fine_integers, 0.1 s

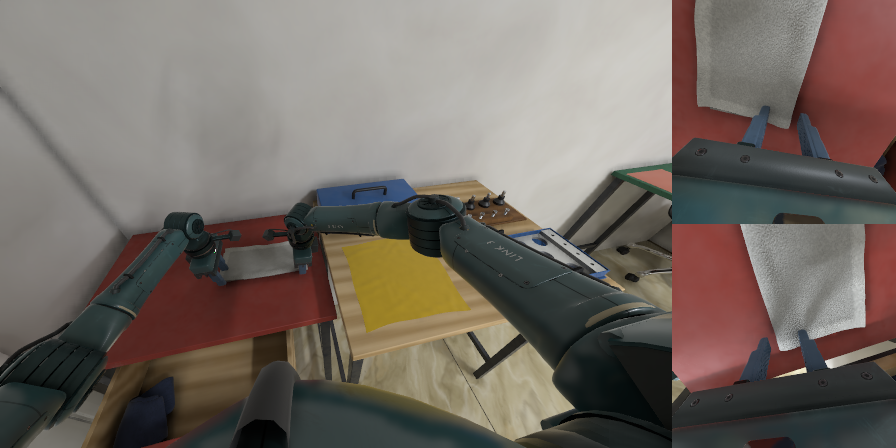R 575 -16 831, 17 6 -98, 98 -3 17, 40. L 585 216 832, 8 -7 -99, -100 3 -8, 40. Base. Camera 112 -19 1380, 74 -17 -65, -22 -98 0
57491,-1579,83124,21911,21285,2560,3983,58473,21570,83242,-21716,22513,-1668,3980,0,0,0

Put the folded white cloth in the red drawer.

57317,-1438,81624,21899,21291,2581,3983,58523,21357,81742,-21726,22510,-1732,3980,2,2,0
